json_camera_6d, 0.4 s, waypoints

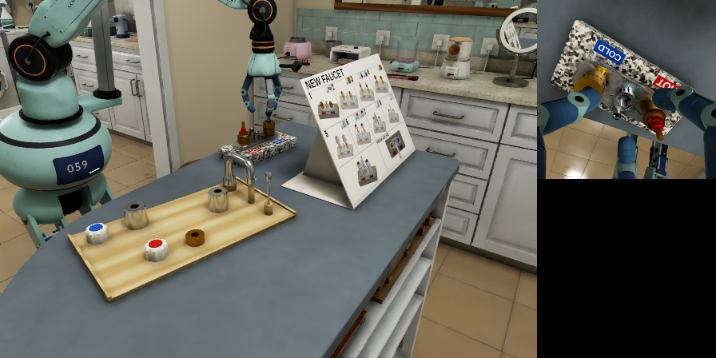R -11 -198 1104, 2 90 44, -68 33 -65, 53, tips 0 -35 147, 30 17 147, -30 17 147. Camera 1292, 0 -89 -45
{"arm": {"position": [-0.011, -0.198, 1.104], "rotation": [0.732, 0.283, -0.620, -0.681, 0.331, -0.653], "gripper": 0.053, "thumb": [0.000, -0.035, 0.147], "index": [0.030, 0.017, 0.147], "middle": [-0.030, 0.017, 0.147]}}

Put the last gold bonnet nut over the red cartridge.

{"arm": {"position": [-0.048, -0.153, 0.969], "rotation": [0.737, 0.166, -0.655, -0.668, 0.326, -0.669], "gripper": 0.053, "thumb": [0.000, -0.035, 0.147], "index": [0.030, 0.017, 0.147], "middle": [-0.030, 0.018, 0.147]}}
